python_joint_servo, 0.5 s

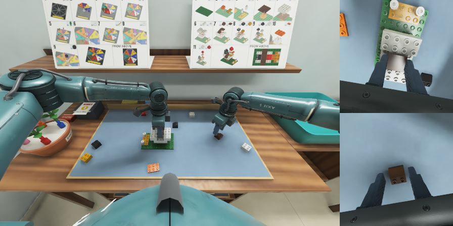R joints 85 48 -99 93 -95 77 10, 489 -252 53, 1 -1 -100, 59 -80 1, 42. L joints 94 20 -105 94 93 -77 -18, 451 44 93, 0 0 -100, 100 -1 0, 31. Torso joints 336. Base. Head 0 42. Camera 112 0 511, 74 0 -67, 0 -100 0
right.servo_j([1.476, 0.841, -1.723, 1.629, -1.658, 1.352, 0.166])
right.gripper.move(0.042)
left.servo_j([1.648, 0.350, -1.825, 1.640, 1.628, -1.340, -0.311])
left.gripper.move(0.031)
torso.move(0.336)
base.move(0.000, 0.000, 0.000)
head.move(0.000, 0.732)

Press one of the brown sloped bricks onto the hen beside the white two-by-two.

right.servo_j([1.474, 0.837, -1.723, 1.621, -1.657, 1.352, 0.162])
left.servo_j([1.625, 0.343, -1.834, 1.621, 1.619, -1.328, -0.321])
left.gripper.move(0.001)
head.move(0.002, 0.732)
